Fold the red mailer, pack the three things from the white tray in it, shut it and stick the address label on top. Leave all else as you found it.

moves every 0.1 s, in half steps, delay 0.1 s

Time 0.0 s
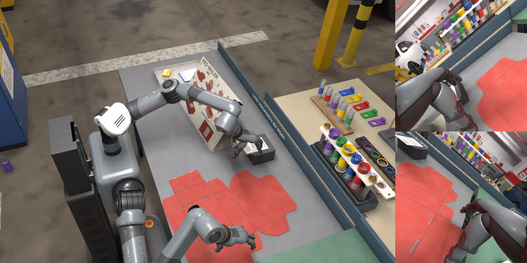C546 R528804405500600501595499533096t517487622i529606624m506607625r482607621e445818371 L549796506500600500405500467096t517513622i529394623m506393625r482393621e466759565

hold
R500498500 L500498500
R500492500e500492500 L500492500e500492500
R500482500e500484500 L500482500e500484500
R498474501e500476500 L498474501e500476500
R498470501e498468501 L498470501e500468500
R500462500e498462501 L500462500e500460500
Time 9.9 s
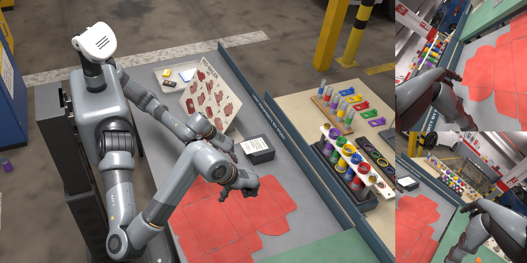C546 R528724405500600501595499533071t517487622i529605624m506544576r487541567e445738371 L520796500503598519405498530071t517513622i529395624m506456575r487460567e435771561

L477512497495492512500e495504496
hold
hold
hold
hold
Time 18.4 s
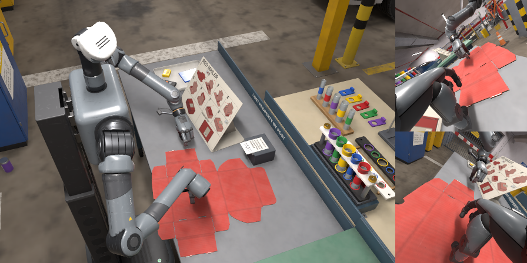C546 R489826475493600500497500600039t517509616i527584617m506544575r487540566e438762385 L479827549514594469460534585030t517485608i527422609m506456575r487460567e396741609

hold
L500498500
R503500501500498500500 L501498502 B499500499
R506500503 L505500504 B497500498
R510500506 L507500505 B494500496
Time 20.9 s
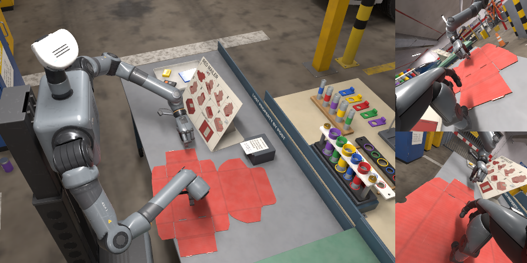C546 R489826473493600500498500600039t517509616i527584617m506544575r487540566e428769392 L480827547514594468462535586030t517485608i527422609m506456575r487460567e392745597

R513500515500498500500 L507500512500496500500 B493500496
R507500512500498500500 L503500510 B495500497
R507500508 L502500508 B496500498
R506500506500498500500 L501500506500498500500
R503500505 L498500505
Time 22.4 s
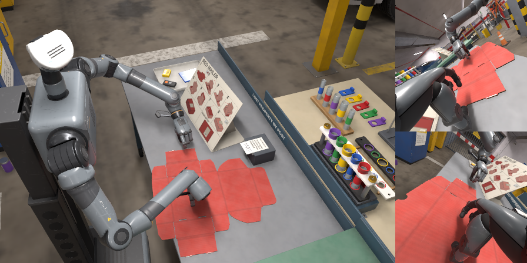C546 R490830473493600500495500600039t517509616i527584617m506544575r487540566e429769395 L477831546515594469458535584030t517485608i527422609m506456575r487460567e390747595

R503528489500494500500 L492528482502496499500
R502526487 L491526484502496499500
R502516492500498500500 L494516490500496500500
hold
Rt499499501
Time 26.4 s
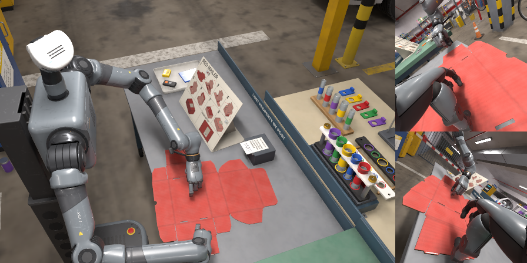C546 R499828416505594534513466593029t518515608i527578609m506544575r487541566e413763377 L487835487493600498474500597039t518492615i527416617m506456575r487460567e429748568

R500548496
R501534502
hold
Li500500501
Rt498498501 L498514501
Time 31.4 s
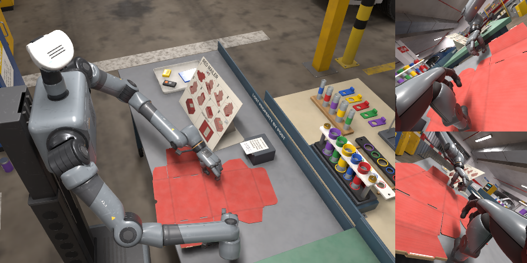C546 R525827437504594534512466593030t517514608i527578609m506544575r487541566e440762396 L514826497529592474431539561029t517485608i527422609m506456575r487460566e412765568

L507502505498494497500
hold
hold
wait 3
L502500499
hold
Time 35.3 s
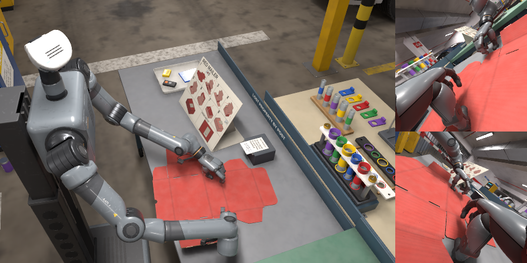C546 R524833442505594533513467594031t516513609i527578609m506544575r487541566e441763400 L517833497534591477426541553029t517485608i527422609m506456575r487460566e403777547

R498478522t502501500e488502484 Lt501502500
R499464523t503503499
R499456531t503504498 Lt502501500
R496456541 Lt503501500
R493460550503498501500t503505498 Lt504500500
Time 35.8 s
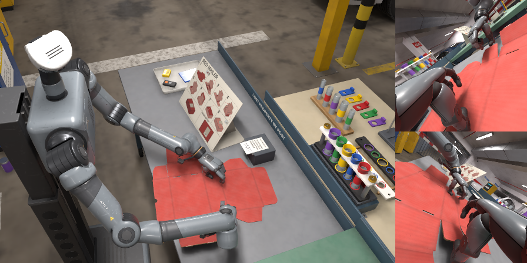C546 R523823446505594533513467594032t517512608i527578609m506544575r487541566e437764395 L517833497534591477426540554031t515487608i527422609m506456575r487460566e403777548

R489472559505494502500t503505498
R486484565508488502500
R484502566510484501500 Lt505500499
R484518562510480501500
R486534552508480502500t500495501 Lt505500500
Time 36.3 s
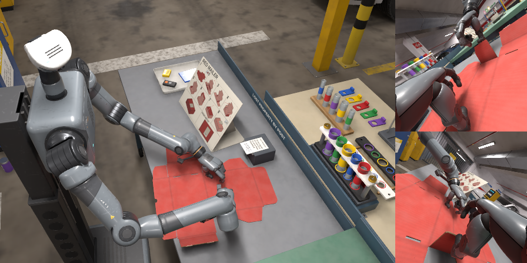C546 R520817461501593537501463593024t519520606i527578609m506544575r487541566e439764399 L517833498534591477426541554029t517485608i527422609m506456575r487460566e403776548

R490538543508484502500t499494502 L499522494
R493532536507486501500t499496501 Lt504501500
R493534532505488502500t499497501 L496522493
R497536527t499498500
R498536522502498499500t499498500 L498522492
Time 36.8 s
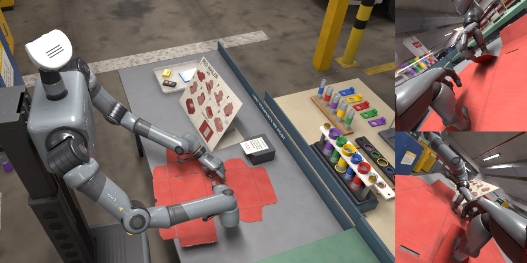C546 R517826471495591542491458590030t518514608i527578609m506544575r487541566e445764409 L517833498534591477426540554030t517485608i527422609m506456575r487460566e403776548

R501536513t499499500
R502532508 L496520493
R502522503 L495502498495502498500
Rt498500500 L493478508
R500516504501498502500 L495464532496506497500
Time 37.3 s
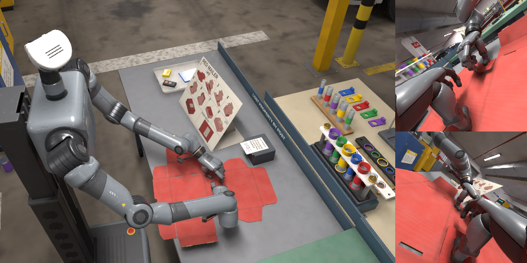C546 R517831472496591541491458590029t519516608i527578609m506544575r487541566e446764412 L516832498533591476427541554030t521486608i527422609m506456575r487460566e402776550

Rt497498500 L492470551500516500500t498500500
R499514507t497497500 L488486564502524503500t497500500
Rt497497500 L486496572503528505500t497500500e524448583
Rt497497500 L485502575503532505500t498500500e521454562
L485502571503534505500
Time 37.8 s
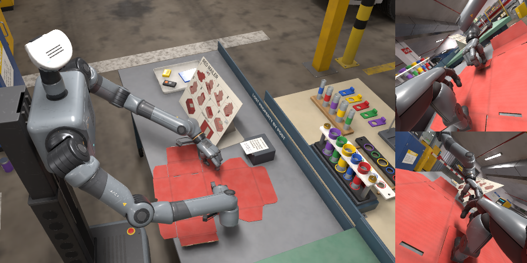C546 R517831473496591541490459591029t518515608i527578609m506544575r487541566e446763413 L512827515526593472439538570030t518486608i527422609m506456575r487460566e406766570

L486508565503534505500
R500516500 L488520560505532504500
R500516500 L491518542502524503500
L498510517
hold
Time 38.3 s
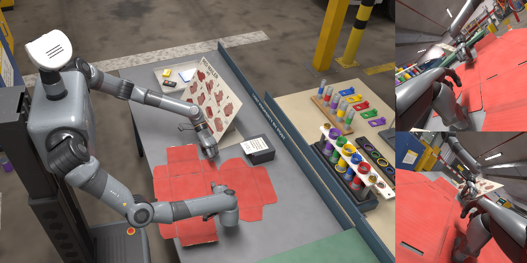C546 R517831473496591541490459591029t518515608i527578609m506544575r487541566e446764413 L508830527517594469456535582030t517485608i527422609m506456575r487460566e411762572

Rt497496501
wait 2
Rt497496500
L507506501
Rt497496500 L510506501
hold
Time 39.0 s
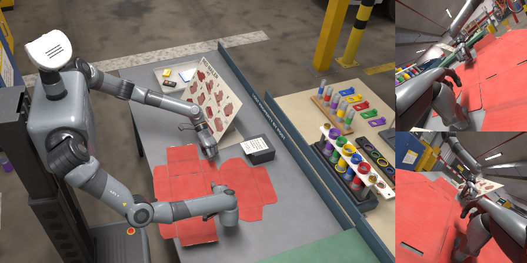C546 R517831473496591541490459591029t517515608i527578609m506544575r487541566e446764413 L508830527517594469455535583030t517485608i527422609m506456575r487460566e411762572

hold
L503504501
Rt497495500
L504512503
L506522506
L508528507501500502500
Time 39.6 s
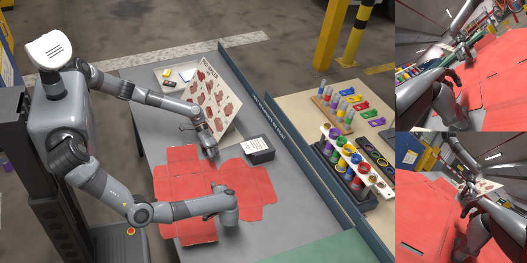C546 R517831473496591541490459591030t517515608i527578609m506544575r487541566e446764413 L508832528517594470455535583030t517485608i527422609m506456575r487460566e412762571

L507530505
Rt497495499 L505524504
hold
hold
L504512503500502500500
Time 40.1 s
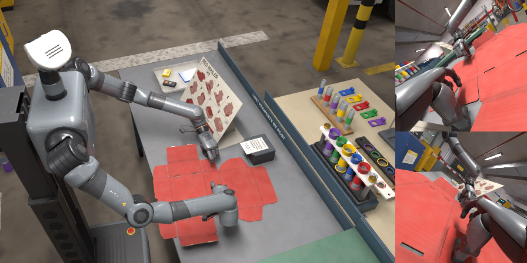C546 R517830473496591541490459591030t517515608i527578609m506544575r487541566e446763413 L509835528516594471455533583029t517485608i527422609m506456575r487460566e414762569

hold
L503512501t499501500
L503510494
L506508483
L507508475
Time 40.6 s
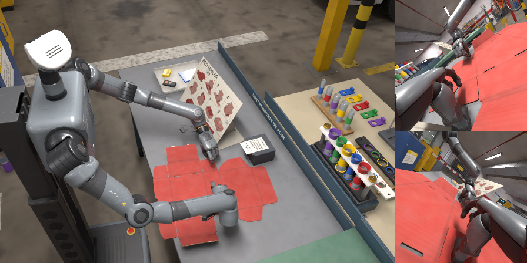C546 R517830473496591541490459591030t517514608i527578609m506544575r487541566e446764413 L509835528516594471456533583030t517485608i527422609m506456575r487460566e414762568

Rt498496499 L508506473
L506496478
L508482477
R501518497 L509466472
Rt498497499 L508456466t503496499e494492517
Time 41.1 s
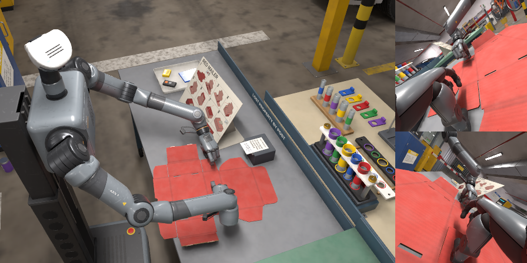C546 R517830474496591540490460591031t517513608i527578609m506544575r487541566e446764413 L510832525516595472456533584033t515489609i527422609m506456575r487460566e413762570

Rt498498499 L509456456496498500500e497492515
L512458447496496500500t504495498
L514470439496488500500t504494498
Rt501499499 L516486434495480498500t504495498
L517506436492472498500t503497499
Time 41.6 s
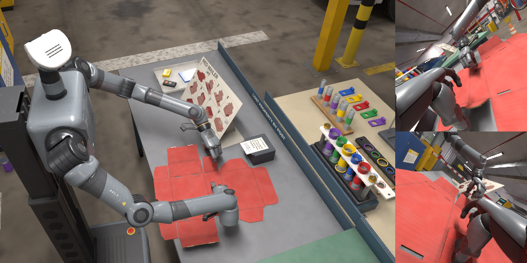C546 R517830473496592540489460591031t515513608i527578609m506544575r487541566e447763413 L512819516518594472451533580027t517483607i527422609m506456575r487460566e413760573

L518522446491468496500t503501500
R498516505t502498499 L515538457493464495500t501505502
Rt502498499 L517534461492464493500t500505501
R494516506t502498499 L512532464493470492500t499504501
R494516506 L510534469496476493500
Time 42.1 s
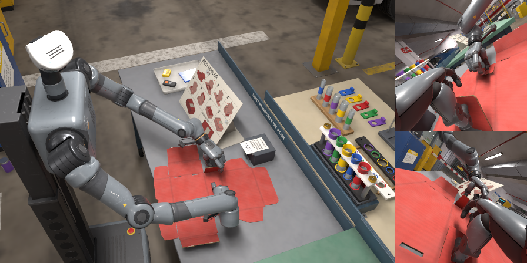C546 R517831472496591540490459591029t517515608i527578609m506544575r487541566e446764413 L517824503529592474431539561028t519484607i527422609m506456575r487460566e406771562

Rt502497499 L508538473498484497500t498502500
L506538478t498502500
L506536485
Rt501496500 L504530491
R495514503 L502522495
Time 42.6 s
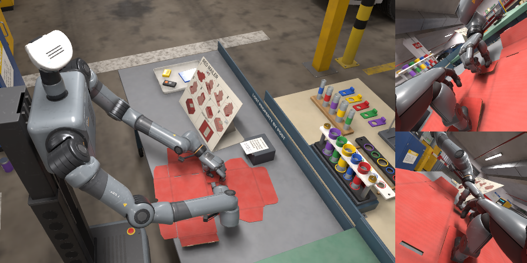C546 R517831473496591541489459591029t518515608i527578609m506544575r487541566e447763413 L518832497534591476427542554030t517486608i527422609m506456575r487460566e406775552

L501524497t500501500
hold
R498516501 L503522498t501502500
R500506504 L503510498
R502490508 L503494501497500499500t502502501
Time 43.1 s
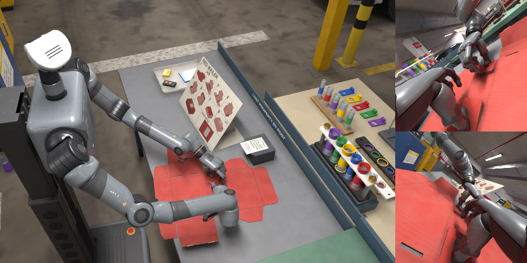C546 R517830473496591541489459591031t517514608i527578609m506544575r487541566e447764413 L518832497533591477426541554029t516485608i527422609m506456575r487460566e406775552

R504470503 L501474506
R506450490503502501500 L496452514
R503438480500504500500t500500499e488494458 L493438520499502498500
R502434476500504500500t499501500 L492434523500506500500t500499499
R507430475500506500500 L493430525501510502500
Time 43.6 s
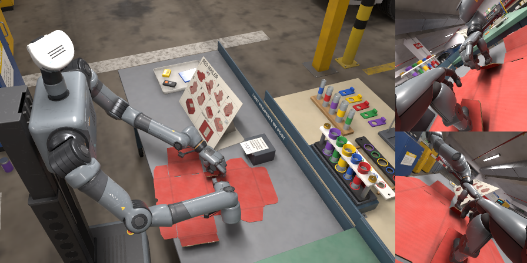C546 R518819471496591541491459591031t519513608i527578609m506544575r487541566e443763404 L518822500533591475427541554031t518487609i527422609m506456575r487460566e403773558

R508432477498506501500t499501500 L494430526501514502500
R506450485498504501500 L496448518t499500500
R502480495500502500500 L497480506500504500500t499500500
hold
hold
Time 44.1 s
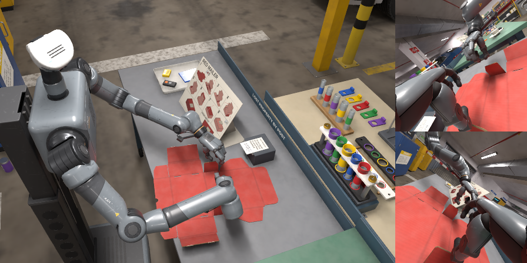C546 R519807467497591540494460591030t518514608i527578609m506544575r487541566e441763399 L516809505531591474431540560030t517486608i527422609m506456575r487460566e404769567

L502502499
R500500500
hold
L497498499
L497498499
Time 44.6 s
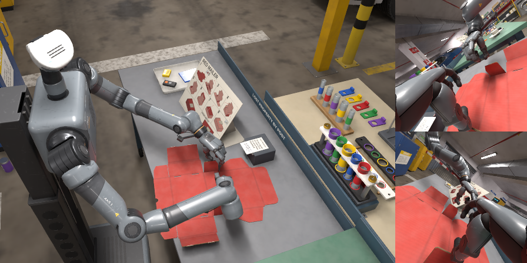C546 R519807467498591541494459591030t518514608i527578609m506544575r487541566e441763399 L516809504531591474431541560030t517486608i527422609m506456575r487460566e404769567

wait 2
Li500499501
Lt500502505i500495507
Lt500510512i501486514
Lt500520514i502478514
Lt500523509i502480507
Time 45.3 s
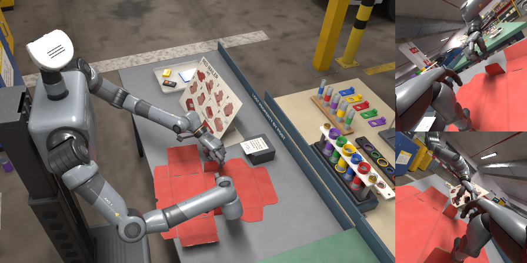C546 R519807467498591541494459591030t518514608i527578609m506544575r487541566e441763399 L516809504531591474431540560047t517495619i528407623m506456575r487460566e404769567

hold
Li500496499
Lt500503499
hold
hold
R474510499500514500500 Lt500501500
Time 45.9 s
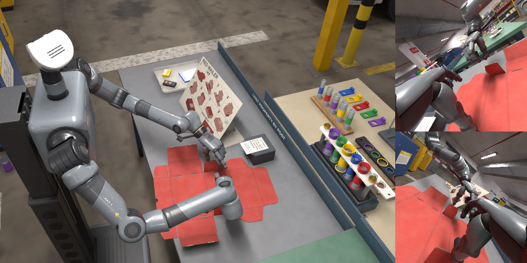C546 R519807467498591541494459591030t518514608i527578609m506544575r487541566e441763399 L516809504531591474431540560070t517512622i529395624m506456575r487460566e404769567

R448518497498530501500
R433520494497536499500
R433516494499534498500 L494498497501502502500t500491502i499507502
R432520497500532500500 L485500486507512508500t500489502i499513502
R434522501500528500500 L475504475513524511500i498515501
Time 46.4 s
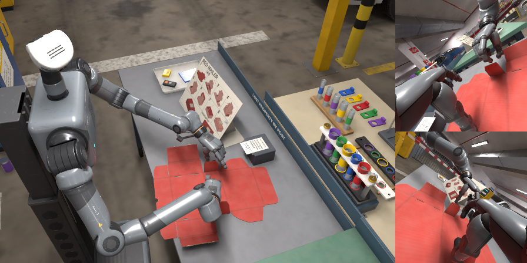C546 R505812466508592539519461590030t518514608i527578609m506544575r487541566e416770388 L515809504529592474432539562065t517509623i529398625m506456575r487460566e405768568

R427526504500522500500 L469506469515528514500t500490500i499511500
R422526507500516500500 L467504466515530514500t500490499i499509499
R415524509500512500500 L465502467515530514500t500491500i500503500
R410526512500506500500 L465502467515528514500t500496500i500503500
R407528514500502500500 L467502466515528514500t500497500i500503500
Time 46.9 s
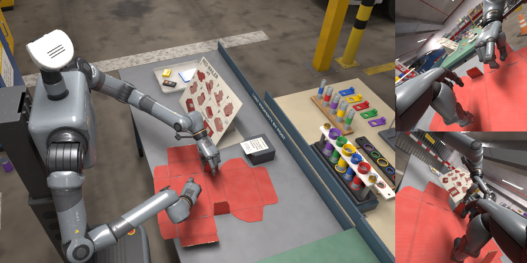C546 R484819467514592536534461585030t518514608i527578609m506544575r487541566e392772385 L506811495511598482447521582042t517493624i527414625m506456575r487460566e414762569

R407530514 L467504466516530516500t500492500i499509500m500500498r500500499
R407530514 L468506468515530514500t500499500i500502500m500499500r500500501
R405530514 L469510465514528513500i500498500m500500501
R408528515 L474528466513522511500m500500501r500500501
R414526514e434482509 L482550469509514508500
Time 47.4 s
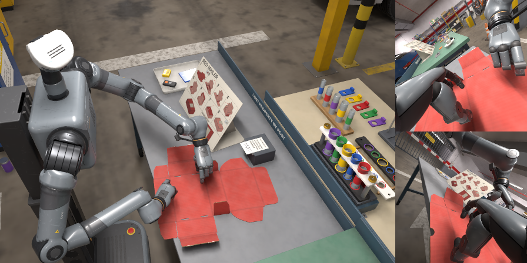C546 R459827471515592536535461585030t518514608i527578609m506544575r487541566e373767385 L497813487496600495469503595038t517491624i527417625m506456575r487460567e423758564

R446516510e457488508 L490574469
L496582472501502502500
R500500500 L499556482
R502500499
L500500500499500498500
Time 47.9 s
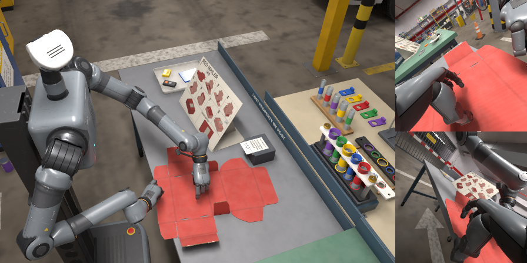C546 R450830473514592536535461585030t518514608i527578609m506544575r487541566e367766386 L495829480492600499474499597039t517492624i527416625m506456575r487460567e425761555

L497498504
R498502501 L498502501
R502514499 L500510500
R503526498 L500520500
R503532498 L500526500
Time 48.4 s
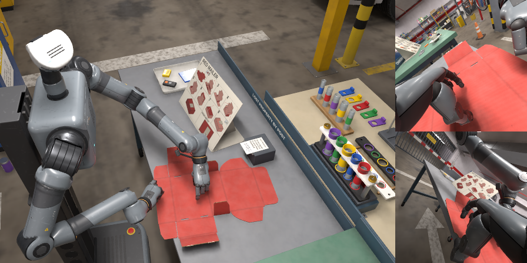C546 R450832473515592536534461585030t518514608i527578609m506544575r487541566e369766386 L494830480493600498474500597039t517492624i527416625m506456575r487460567e424762555

R503528501 L499526498499500498500
R513516502499500498500 L499526498
R523504503 L498528501
R527492503 L497530504t500498500
R527484503 Lt500496500
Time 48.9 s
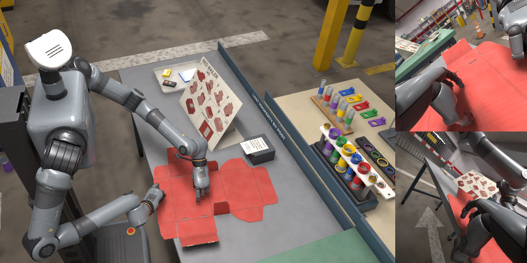C546 R452836473515592536534461586030t518514608i527578609m506544575r487541566e373768387 L495833479494600498474501597041t517494623i527418625m506456575r487460567e424762553

R527470503 Li500497500
R534456504 Lt500495500i500496500
R545450507t495502499 Lt500494500
R552448510t494503499 Lt501495501
R559450511501500497500t493504498e527518515 L493530504499500503500t504495501
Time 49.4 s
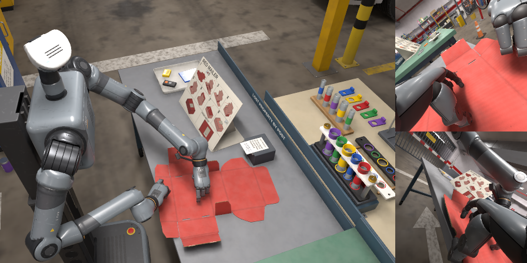C546 R458827474514592536535462586032t522512609i527578609m506544575r487541566e375770387 L496833480495600498474500597040t512493622i527415624m506456575r487460567e425762553

R562460513499502494500t492504498e531520519 Lt507495502i500499501
R571476515498504488500t491504498e535522522 Lt509495502
R573496516497504486500t491503499e535522526 Lt510496502
R567506513496504484500t494502499 L493532504t506497501i500504500r500500499
R556512510495506482500t496501499 L491532505t503491500i499511499m500500498r500500497
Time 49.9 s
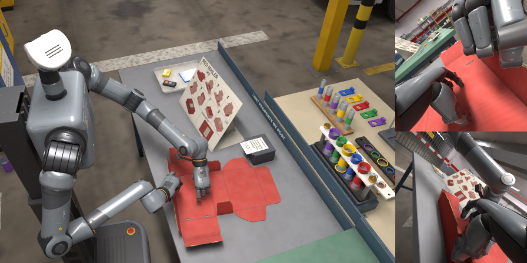C546 R474819477523592533535461585028t515516607i527578609m506544575r487541566e382775394 L495833479495600499475500597039t515491624i527415625m506456575r487460567e425762553

R546520508494506485500t498500500 Lt503483498i499519498m500500497
R538522506495506487500t499499500 Lt502478498i498522497m500500497r500500497
R525516504t499498501 Lt503483498i499515498m500500497r500500497
Rt500498501 Lt503489500i500502500m500500497r500500497
R506504499t501497501 L496530497t503505500i502483502m500500503r500500504
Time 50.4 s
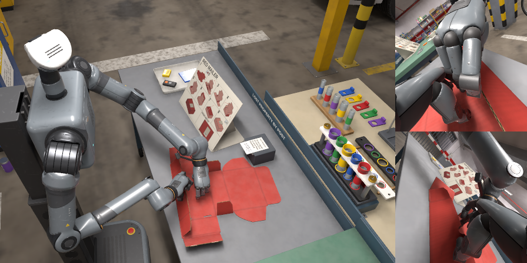C546 R482823479534590528534461585028t514516607i527578609m506544575r487541566e385777398 L495833481494600500474499597023t515485623i525435623m506456571r487460563e425762553

R505504497t502498501 L495530496t503508501i502482502
Rt502497501 Lt503508501i502480502r500500504
Lt504507501i502479502m500500502
Rt501498500 Li502480501
Lt504506500i502480500
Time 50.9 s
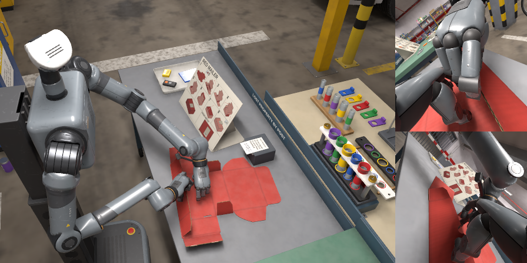C546 R483823478534590528534461585030t516514608i527578609m506544575r487541566e384777398 L495833479495600498474500597033t515490624i526424625m506456575r487460567e425762553

Rt501499500 L492532507i502482499
Lt505506500
Li499505500
R499500503499498503500 Li499508501
R481484499504494511500 Lt506504501i499510501
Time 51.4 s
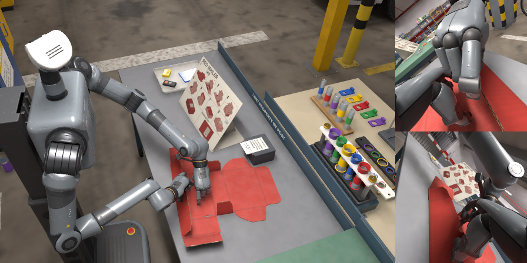C546 R483823478534590528534461585030t518514608i527578609m506544575r487541566e384777398 L495833479495600499475499597045t515492623i528406624m506456575r487460567e425762552

R461468492509492520500 Li499511500
R450464485508492523500 Lt507503501i499512500
R451468477505494525500 Li499512500
R469472460498504524500e476484477 Lt507502501i499510500
R488476442489514522500t499501500 Li499509500
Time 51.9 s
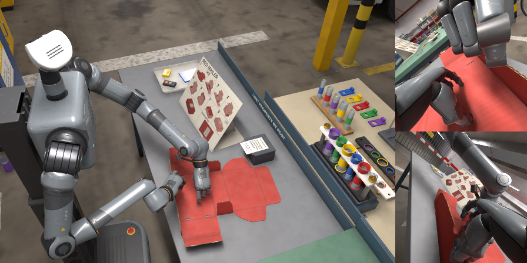C546 R471815473516593533537463585031t518513608i527578609m506544575r487541566e380772389 L496833479495600499475500597042t516493623i527414624m506456575r487460567e425762552

R498478432484520520500 Lt507501501i499508500
R503478427481522520500
R504478429481522520500
R504480434481520520500 Li500504501
R503488461488512511500
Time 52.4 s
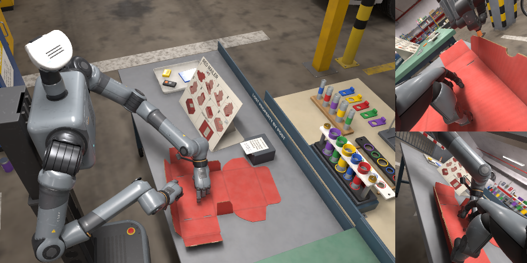C546 R469809454503599517558484580030t517514608i527578609m506544575r487541566e376769385 L496833479495600499475500597038t516492624i527418625m506456575r487460567e425762552

R502498487496504505500 Li500503501
L490532510t506501500
R504502503 Lt505500500i500502500
Lt504500500
Rt500499503i500503505
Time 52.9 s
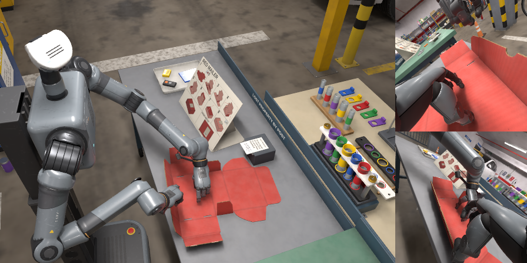C546 R469808450500599514561489578030t517514608i527578609m506544575r487541566e377769385 L496833479495600498475501597039t519493624i527418625m506456575r487460567e425762553

Rt500492511i501511513 Li500501500
Rt500482514i502521514 Lt503499501
Rt500476510i502522508
Ri501514502 L491532508t502498500i500500499
Ri501506500 L492532509
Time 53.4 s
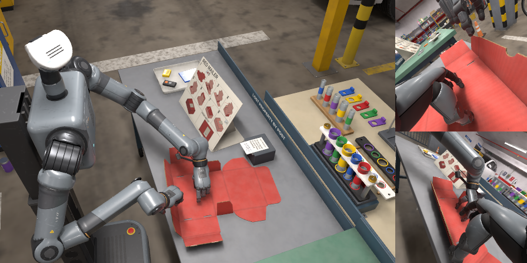C546 R469808451500599514561489578063t517494623i529602624m506544575r487541566e377769385 L495833479495600498474500597039t519493624i527418625m506456575r487460567e425762553

Rt500496499 Lt501498500
hold
Li500500501
Lt501498500
Lt500498500
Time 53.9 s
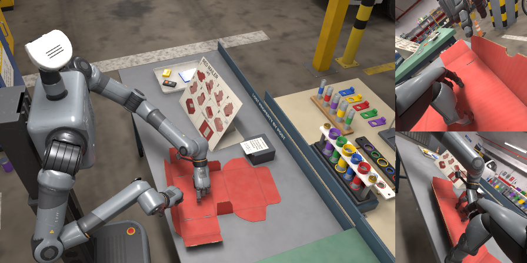C546 R469808451500599514561489578070t517487622i529604624m506544575r487541566e377769385 L495833479495600499474500597039t518492623i527417624m506456575r487460567e425762553

hold
Lt500498501
hold
Lt499497501
hold
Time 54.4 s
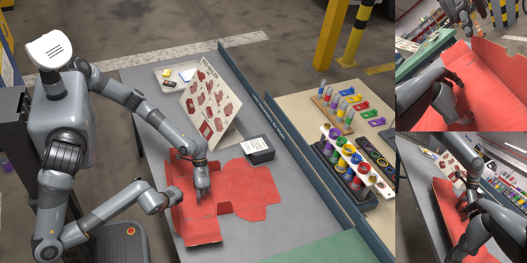C546 R469808451500599514561489578070t517487622i529604624m506544575r487541566e377769385 L495833479495600498474500596039t518492624i527416625m506456575r487460567e425762553

hold
Lt499496500
Li500500501
R503502496t500509502i499497501
R497502479502506503500t500515502i499492501 Lt499496500
R491504459503512505500t500517502i499488501e464486497
R485504449503514505500t500512500i499489500e458482498
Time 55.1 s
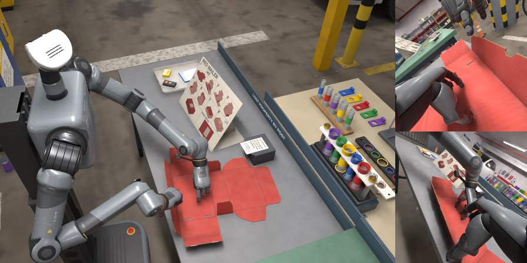C546 R468808446499599515565489575053t517500624i528596627m506544575r487541566e373767384 L495833480495600498474501596039t518491623i527416626m506456575r487460567e424762553

R485504449502514508500t500508500e459480496 Lt498496500
R486506451502514508500i499495499
R488506450504514507500t500505500i500500499 Li500500499
R487504448504514507500t501512499i500493500m500500498r500500499
R485504449501514506500t500500499i500498500m500500499r500500501
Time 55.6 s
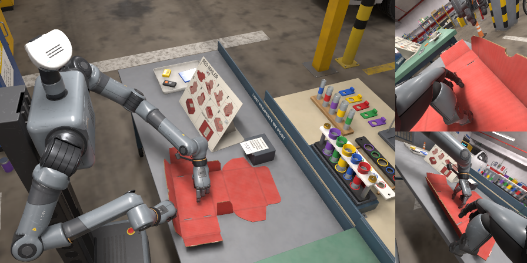C546 R462808432496598519575491566038t517511624i527587625m506544575r487541566e362761383 L495833479494600498474500596039t517491623i527416625m506456575r487460567e424762553

R487508452501514506500t500502500i499493500r500499500
R490510458503514505500t500494500i500499500m500500501r500500501
R494520469502510503500 Lt499495500
R496532481
R501540493499502503500
